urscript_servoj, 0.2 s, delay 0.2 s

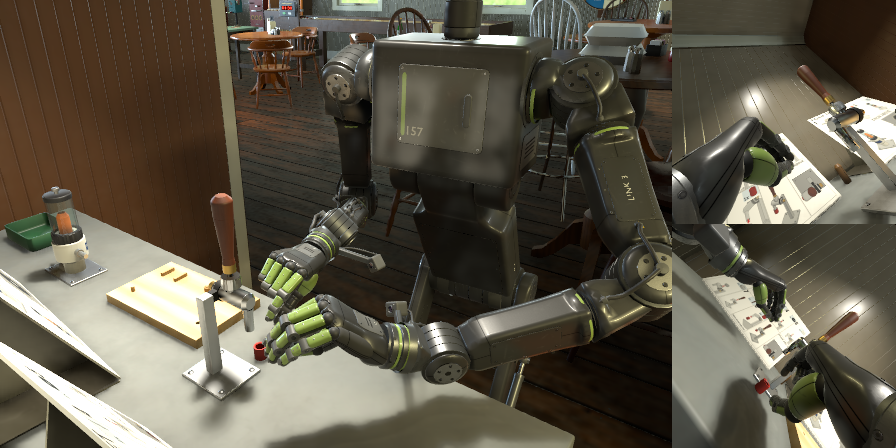R joints -19 7 -22 124 -43 -28 24, 434 -122 901, 73 -13 -67, 67 28 69, 19, tips 15 23 124, 15 71 126, 6 44 74, -10 40 66, -21 39 60. L joints 43 31 -74 84 -119 -32 170, 564 -13 970, 65 -69 -32, -22 23 -95, 0, tips 15 -41 124, 21 -51 125, 4 -50 125, -12 -51 122, -28 -53 109. Torso joints 458. Base. Camera 979 357 1393, -76 -50 -42, -54 84 -2
servoj([-0.3290, 0.1261, -0.3772, 2.1696, -0.7563, -0.4910, 0.4275]) # right
rq_move(205) # right
set_thumb([0.015, 0.023, 0.124]) # right
set_index([0.015, 0.071, 0.126]) # right
set_middle([0.006, 0.044, 0.074]) # right
set_ring([-0.010, 0.040, 0.066]) # right
set_little([-0.021, 0.039, 0.060]) # right
servoj([0.7536, 0.5408, -1.2829, 1.4652, -2.0730, -0.5571, 2.9716]) # left
rq_move(255) # left
set_thumb([0.015, -0.041, 0.124]) # left
set_index([0.021, -0.051, 0.125]) # left
set_middle([0.004, -0.050, 0.125]) # left
set_ring([-0.012, -0.051, 0.122]) # left
set_little([-0.028, -0.053, 0.109]) # left
set_torso([0.458])
set_base([0.000, 0.000, 0.0000])

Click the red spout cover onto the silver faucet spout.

servoj([-0.3404, -0.0516, -0.3896, 2.1286, -1.0846, -0.6415, 1.1067]) # right
rq_move(207) # right
set_thumb([0.016, 0.023, 0.124]) # right
set_ring([-0.010, 0.040, 0.065]) # right
set_thumb([0.016, -0.044, 0.123]) # left
set_index([0.021, -0.048, 0.125]) # left
set_base([0.000, 0.000, -0.0001])
